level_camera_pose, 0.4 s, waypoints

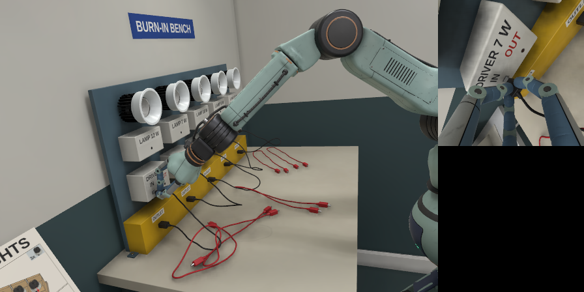R -204 335 827, -72 63 31, 57 78 -25, 8, tips 0 -5 143, 15 5 147, -15 5 146. Base. Camera 1298, -3 27 96, 99 13 0
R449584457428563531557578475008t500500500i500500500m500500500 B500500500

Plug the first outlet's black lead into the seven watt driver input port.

R446584458428563531557578474006t500509494i470489480m529489480
